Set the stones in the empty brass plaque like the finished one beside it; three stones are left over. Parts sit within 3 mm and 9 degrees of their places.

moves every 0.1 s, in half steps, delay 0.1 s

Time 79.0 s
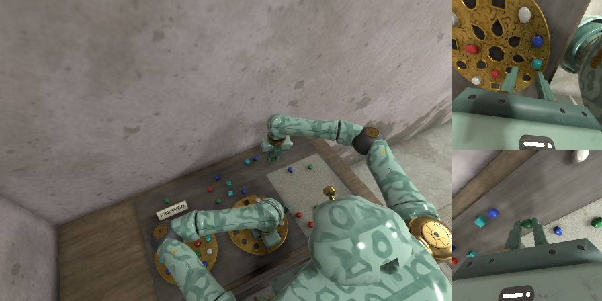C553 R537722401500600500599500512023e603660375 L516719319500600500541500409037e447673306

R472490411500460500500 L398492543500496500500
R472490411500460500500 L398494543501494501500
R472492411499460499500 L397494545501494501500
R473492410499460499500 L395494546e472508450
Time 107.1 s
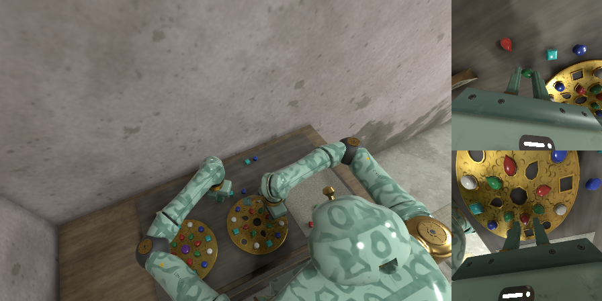C553 R526721342500600500464500593027e592669373 L478723358500600500597500475024e439674297

R490494583500536500500e517496503 L532486476500504500500
R490496589500536500500e514496503 L533488474500504500500
R490496592500536500500e507498502 L536488474500504500500
R490500592500536500500 L538492473500504500500
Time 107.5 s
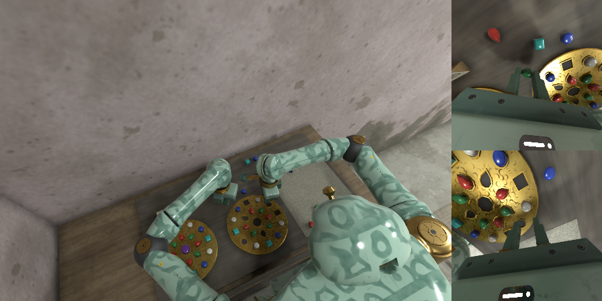C553 R524720359500600500488500599027e595668373 L484720353500600501596500472024e439671297

R490500592501534501500 L536492474499504499500
R488502593503534500500 L536494474499504499500
R487502592503536500500 L536496474500504500500
R487504592501536501500 L536496474500504500500
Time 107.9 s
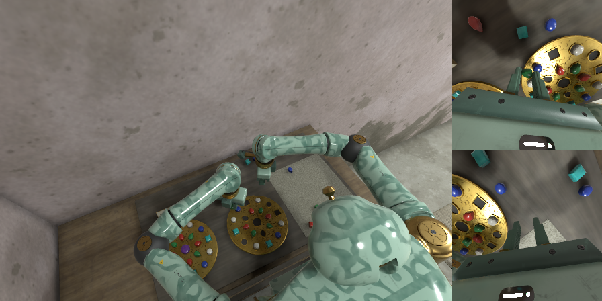C553 R522720381501600499517500599027e593668373 L493718347500600501595500469024e439669299

R487504592501536501500 L538496473500504500500
R489506587501536501500 L536498474500504500500
R490508583501536501500 L532500476500504500500
R491510566503536500500 L526502481499504499500
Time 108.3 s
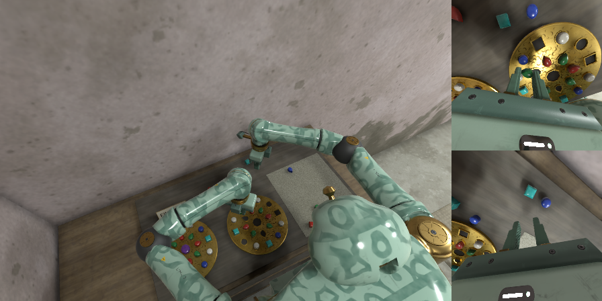C553 R520722400500600499542501591027e586668371 L500718342500600501594501467024e441668301

R493512548501532499500 L520504487499504499500
R495506527503520500500 L512502492
L504500496500502500500
hold
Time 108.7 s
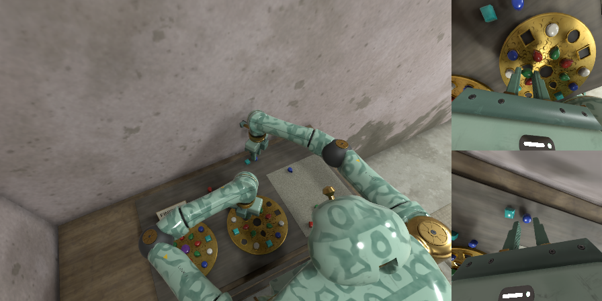C553 R519723409500600499558500581027e580668369 L503719340500600500594500465024e442669302

R500498497500500500500
hold
hold
L500510497
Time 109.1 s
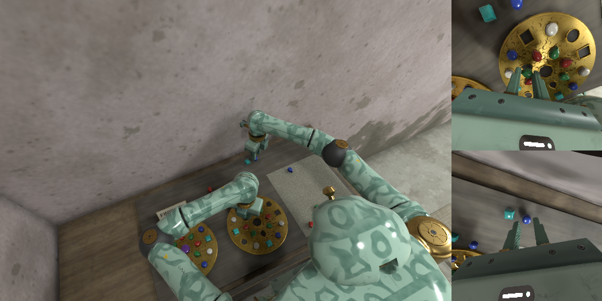C553 R519723409500600500559500581027e580668369 L503719339500600500593500464024e442669302

R500500500 L500520497e502522496
R500510500 L500524497e502526496
R499520499 L499520499
R500524497 L500516500
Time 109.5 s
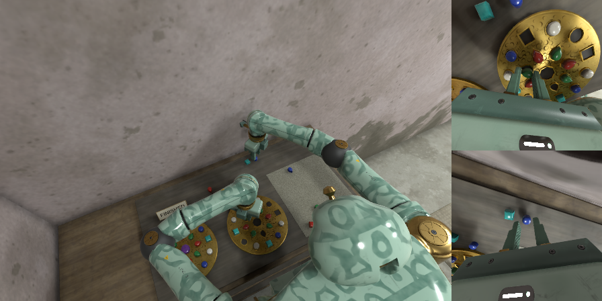C553 R519725409500600500559500581027e579669369 L503723339500600500593500464024e442673301

R501520499 L500510500
R501512499
hold
hold
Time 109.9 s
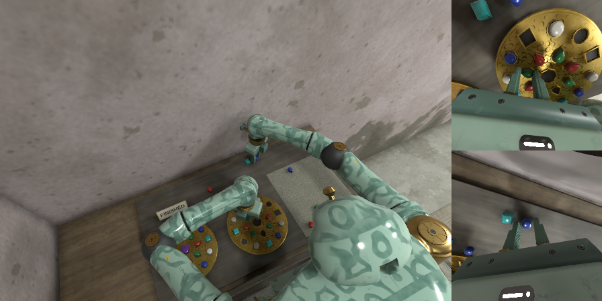C553 R519729409500600500559500581027e579670368 L503725339500600500593500464024e442674301

R500498500500500500473 L500502497500498500510
L500502497500498500509
hold
hold
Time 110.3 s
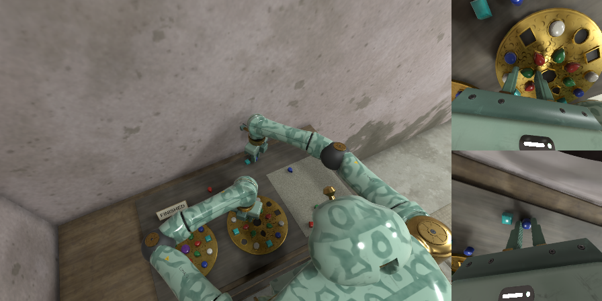C553 R519729409500600500559500581018e579670368 L503725339500600500594500465033e442674301

R501494499 L501494499
R501480499 L501480499
R500466494 L499468501500504500504
R504464472 L482468516500516500500
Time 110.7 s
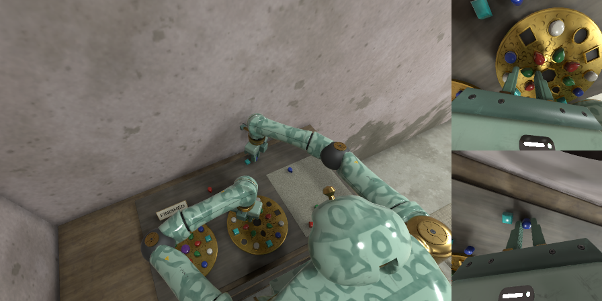C553 R519726409500600500558500581018e580669369 L503723339500600500594500465033e442671301

R510472444 L464478531500528500500
R517480419 L449490545500534500500
R520484402 L440496553501536501500e497520494
R521486393 L436498557501536501500e502522496
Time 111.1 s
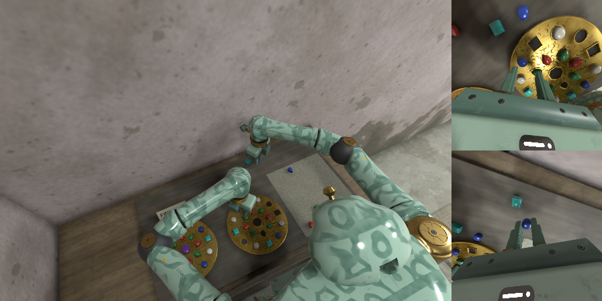C553 R521721396500600501559500581018e591667373 L495719347501600500585499447037e441672300

R519490392 L434500559501536501500e506522500
R519492392 L434502559501536501500
R519496392 L433506560501536501500
R519496395 L437508559501536501500
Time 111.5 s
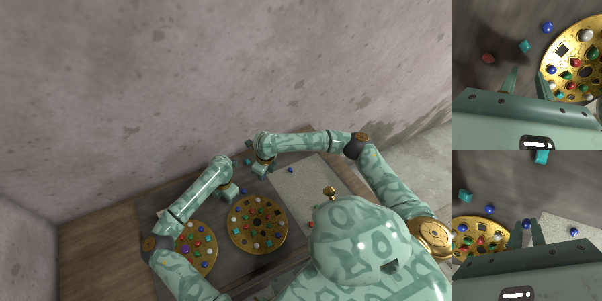C553 R525719374500600501559500581018e598664374 L481719359501600500568499426037e442676300

R519500400499500499500 L440510553501536501500
R515502420 L452512542501536501500
R510506441 L465512530501532501500
R507506466 L484508518501520501500
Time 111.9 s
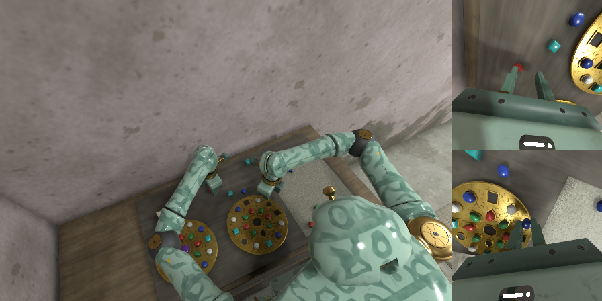C553 R528719356500600501559499581018e597661374 L470722369501600499546499411037e446679303

R503502486 L496502507501508501500
hold
hold
R499510499
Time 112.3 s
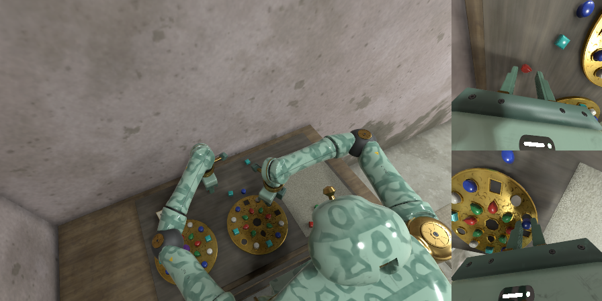C553 R528720353500600500559500581018e597661374 L469722371500600500541500409037e447680304

R499522499 L500502497
R499526499 L499512499
R500520500 L499522499500502500500
R501514499 L500524500
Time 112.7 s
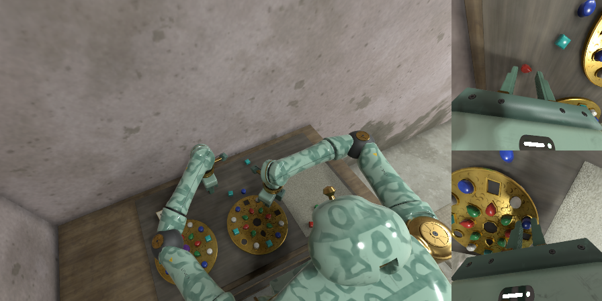C553 R528724353500600500559500581018e597664374 L468723371500600500541500409037e446680303

R501508499 L501520499
R500504497 L501512499
hold
hold
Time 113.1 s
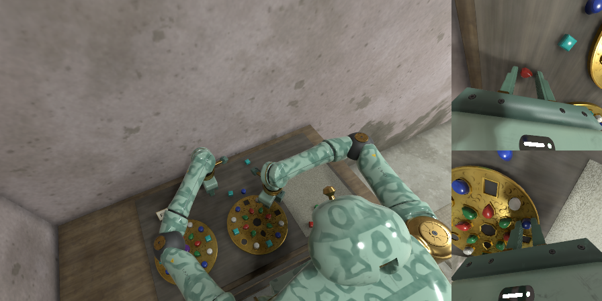C553 R528726353500600500559500581018e597666374 L468728371500600500540500408037e447683303

R500500500500500500510 L501498499501500501463
hold
hold
hold
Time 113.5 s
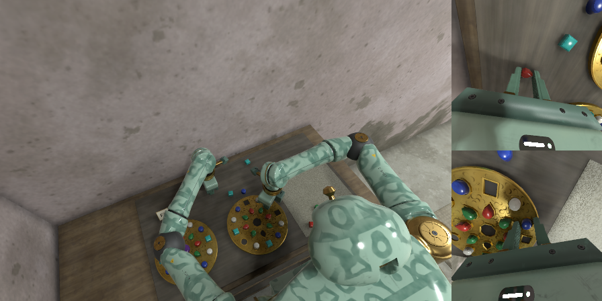C553 R528726353500600500559500581028e597666374 L469728371500600500540501408024e447683303

R501496499 L500496500
R501482499 L500480500
R503466503500502500503 L504466496
R508468523500506500500 L522466480
R515480549500512500500 L544476459499500499500
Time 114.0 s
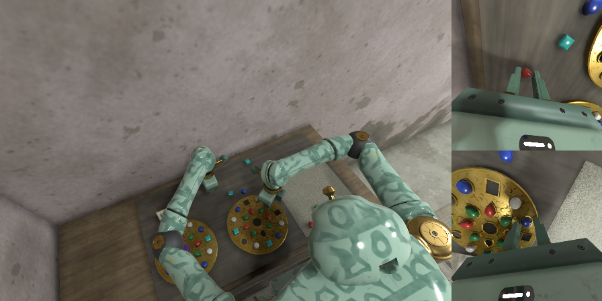C553 R528722354500600500559500580031e598662374 L469723370500600501540501408024e446680302

R520490574500516500500 L563482441e482494484
R517494588500516500500 L576484432e484494485
R507496595500516500500 L582488426e488490490
R498500595500518500500 L582490426e492486497
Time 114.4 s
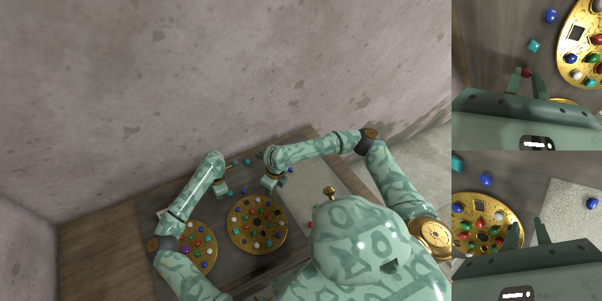C553 R532720367500600500567500575031e603662375 L480720360500600501540501408024e443679300

R483502593501518501500 L583490425e497484503
R470502588503516500500 L583492425e503486509
R455502583503516500500 L582494424e511486515
R442506576500516500500 L582496424e516486520
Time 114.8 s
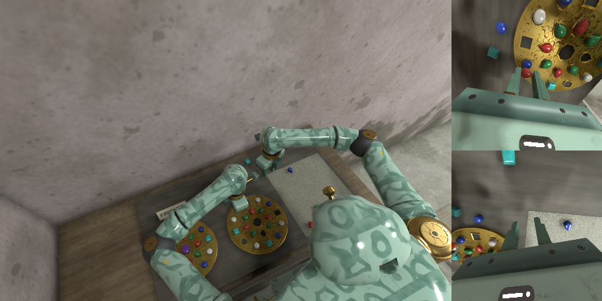C553 R528720389500600499576500565031e597663374 L499718343500600501540501408024e443675301

R431508564501516501500 L580498428499498499500e523486528
R427510554503516500500 L577500430e529488531
R438512539503516500500 L561504443e529494528
R451512524503516500500 L547506456
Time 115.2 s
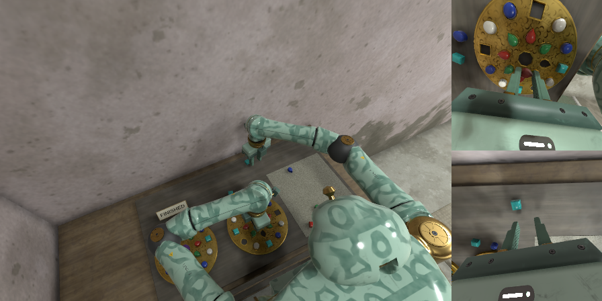C553 R515722403501600499583500555031e576665367 L515718328500600501541501409024e448673307

R473508509 L525504477
R489502502 L512500492
hold
hold
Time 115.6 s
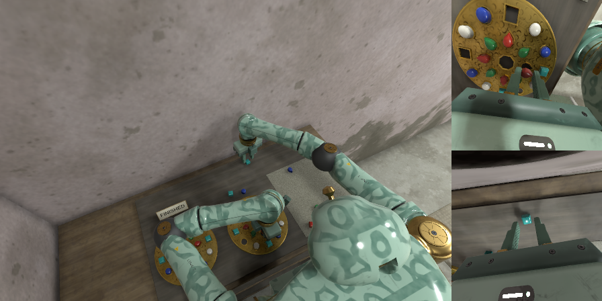C553 R510723405501600500586500550031e570665365 L519719324500600500541500409024e450673308

L499512499500502500500
R499500499 L499524499
R499510499500502500500 L500526500500502500500
R499520499 L500520500
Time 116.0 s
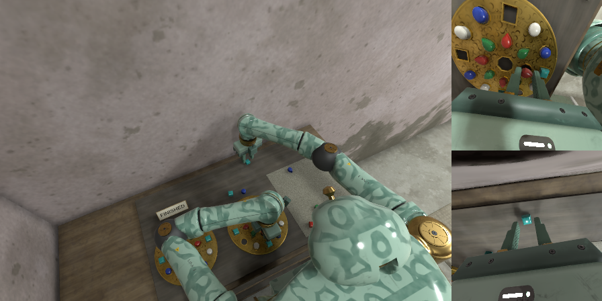C553 R510724405500600500586500550031e570666364 L519722324500600500540500408024e450676307

R500522500 L501514499
R500520500 L501510499
R500512497
hold
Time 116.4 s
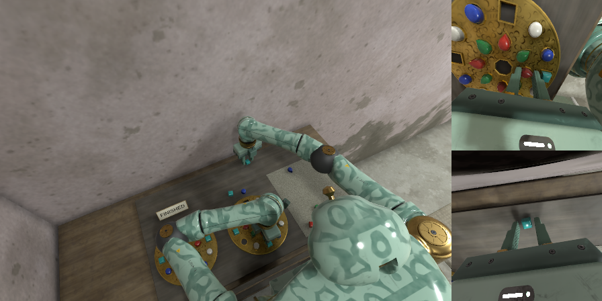C553 R510728405500600500587500550031e569668364 L519725324500600500540500408024e450678307

hold
R500498500501500501469 L499502499500500500510
L499502499500500500509
hold
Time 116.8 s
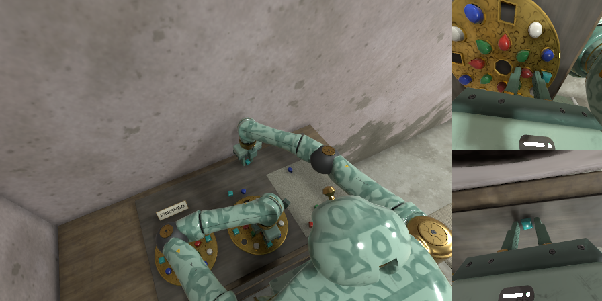C553 R510729405500600501587500550018e570668364 L519725324500600500540500408033e450678307

hold
R501496499 L501496499
R501480499 L501482499
R500466497 L497466500501500501517
R499464479500502500500 L475462499501494501500e479472487
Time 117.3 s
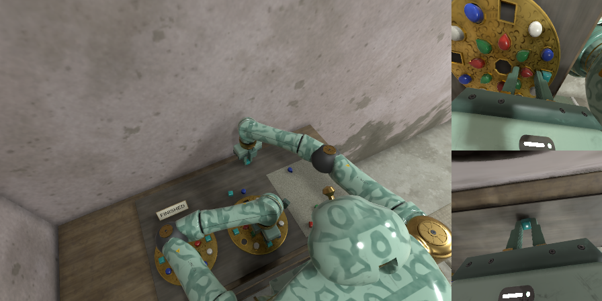C553 R510726405500600501587500550018e571666365 L519723324500600500540500408035e449675308

R499476458 L448466497500488500500e459478465
R495482439499504499500 L424470497499486499500e441480446
R495484428497504500500 L409470500500486500500e434478433
R498486422497504500500 L402470498500486500500e436480423
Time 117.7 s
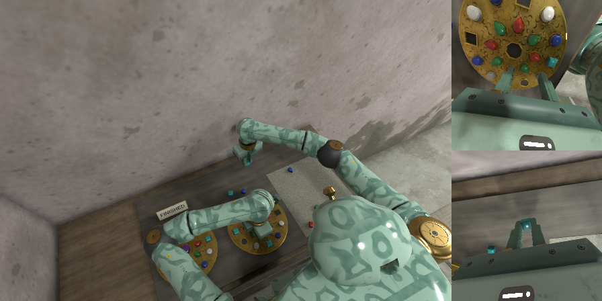C553 R509721396500600501588500548018e577664368 L507716324501600500547500412050e438671297

R498488419499504499500 L401472497501486501500e443480419
R497492418499504499500 L401474497499486501500e452484419
R496494419500504500500 L398476499499486501500
R497494421499504501500 L400478498499486501500
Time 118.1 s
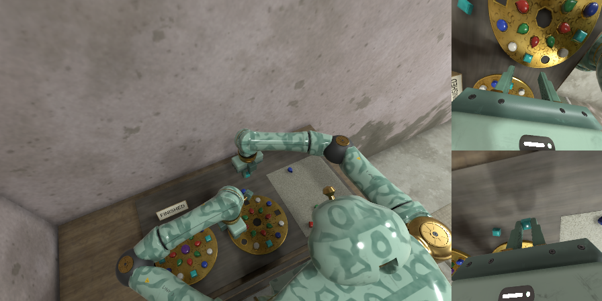C553 R508719379500600501589500545018e580661369 L486710324501600500556500417050e427667280

R497496421497504500500 L400478498501486501500
R496498422499504499500 L402480498501486501500
R495500425499504499500 L407484500499486501500
R498504439 L422490499499486501500
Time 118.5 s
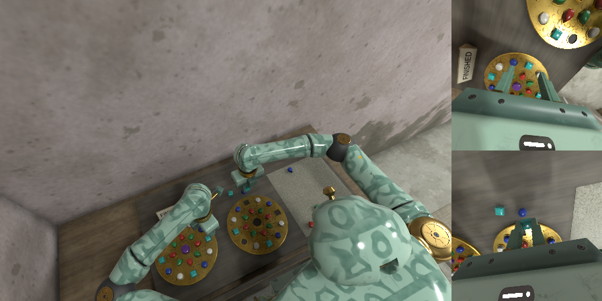C553 R507719363500600501590500543018e579659369 L465706324501600500564500423050e423665266

R499506458500504500500 L445496500501486501500
R499504476 L472500499
hold
hold
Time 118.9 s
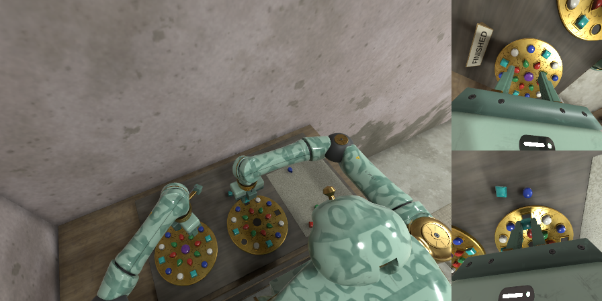C553 R506720355500600501591500541018e577658368 L455705324500600501569500428050e422665262

hold
hold
R500512500
R501526501500502500500
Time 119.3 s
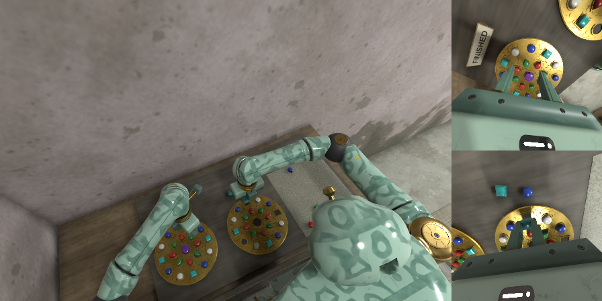C553 R506720355500600500591500541018e577658368 L455705324500600501569500428050e422665262

R501528501
R500522500
R500514500
R501510499500500500510
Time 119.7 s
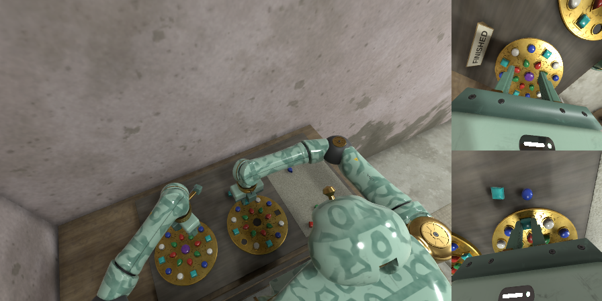C553 R506725356500600500592500540018e577662368 L455705324500600501569501428050e422665262

R501504499500500500509
hold
hold
R501496499
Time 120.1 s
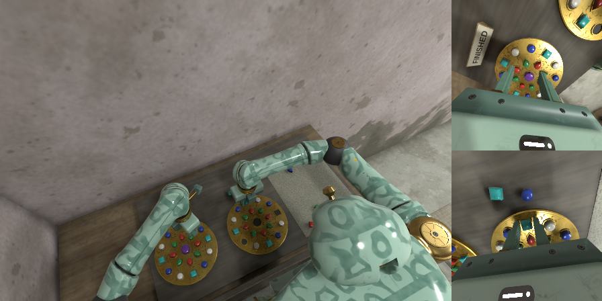C553 R506726356500600500592500540027e577663368 L455705324500600501569501428050e422665262

R500482500
R497468503500502500504
R480472513500510500500
R461486526500520500500
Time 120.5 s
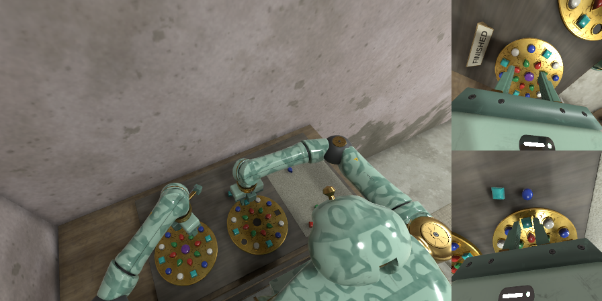C553 R506722356500600500592500539031e576660368 L455705324500600501569501428050e422665262

R445498538500526500500
R441504542500528500500
R446510536500526500500
R462512527501524501500
